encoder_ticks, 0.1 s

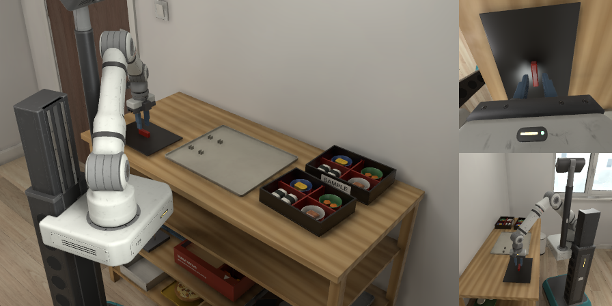R joints -113 41 90 0 49 -48, -173 550 63, 1 0 -100, 31 95 0, 28. Torso joints 516. Base. Camera 911 -1049 1073, -34 78 -52, 92 40 0
762,2519,3068,2042,2606,1499,28,516,0,0,2048

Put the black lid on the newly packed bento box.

763,2520,3071,2043,2601,1497,28,516,0,0,2048
